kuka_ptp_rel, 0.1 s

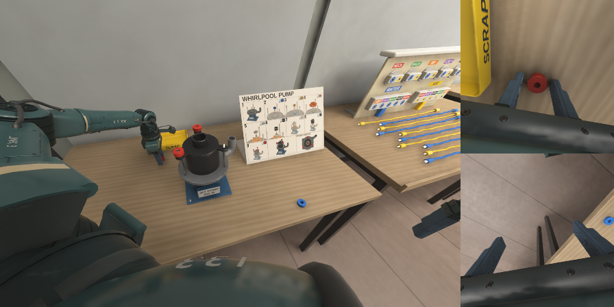R joints -27 133 25 119 -60 65 -138, 383 -279 205, 0 0 -100, 0 100 0, 110. L joints 95 77 -120 74 -82 66 -51, 407 574 16, -1 1 -100, -73 -69 0, 44. Torso joints 330. Base. Head 29 41. Camera 103 40 506, 66 36 -66, 48 -88 0

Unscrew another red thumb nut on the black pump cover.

R: PTP_REL {A1 0.07, A2 -0.06, A3 -0.04, A4 0.06, A5 -0.04, A6 0.00, A7 0.01}
L: PTP_REL {A1 1.57, A2 0.95, A3 0.84, A4 1.10, A5 -1.00, A6 2.19, A7 -1.60}
